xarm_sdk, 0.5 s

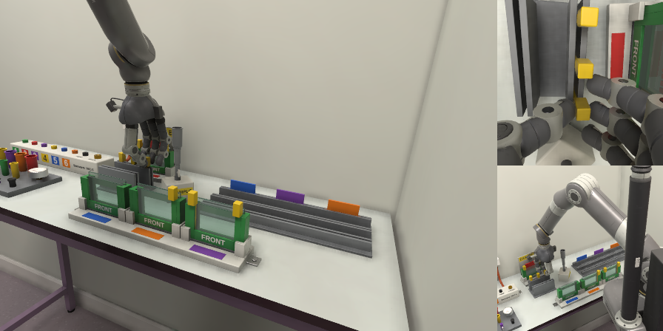R 561 362 90, 12 4 -99, 95 28 13, 11, tips 0 -16 175, 30 15 177, 0 18 178, -30 13 177. Camera 120 -325 328, 76 58 -30, 62 -78 7
arm.set_servo_cartesian([560.7, 361.7, 90.5, 172.7, -0.1, 106.6])
arm.set_gripper_position(61)
arm.move_thumb(0.0, -16.5, 174.6)
arm.move_index(30.3, 15.0, 177.0)
arm.move_middle(0.0, 17.7, 177.7)
arm.move_ring(-30.3, 13.2, 177.1)

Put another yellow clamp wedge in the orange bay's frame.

arm.set_servo_cartesian([560.2, 361.6, 127.4, 172.7, -0.1, 106.6])
arm.set_gripper_position(0)
arm.move_thumb(0.0, -13.7, 173.5)
arm.move_index(30.3, 14.6, 176.9)
arm.move_middle(0.0, 14.3, 176.9)
arm.move_ring(-30.3, 13.8, 176.3)
